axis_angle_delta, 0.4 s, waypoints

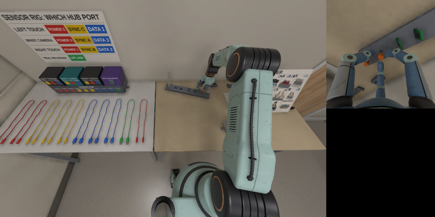R 612 -99 59, -1 0 -100, 97 25 -1, 30, tips 0 -24 147, 20 11 146, -20 12 146. Base. Head 0 58. Camera 37 210 705, 53 0 -85, 0 -100 0

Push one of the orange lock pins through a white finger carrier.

position: 0.0 0.0 -0.2; rotation: 0.00 -0.27 -0.96 0.7; gripper: 2.2; thumb: 0.0 0.5 0.0; index: -0.4 -0.2 0.0; middle: 0.4 -0.2 0.0
base: 0.0 0.0 0.0
